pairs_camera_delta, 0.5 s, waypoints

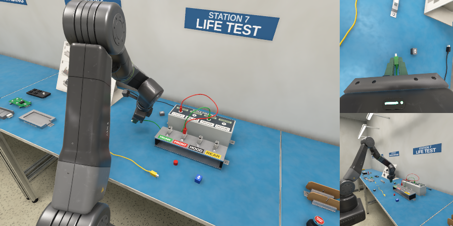R -160 29 951, -40 50 77, 18 -78 60, 11. Base. Camera 1498, 4 -82 -57

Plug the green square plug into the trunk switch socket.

position x=+73 y=-4 z=-47 rotation rx=-4.4 ry=+28.4 rz=-13.6 grip=-11 | base forward=+0 left=+0 turn_left=+0.0
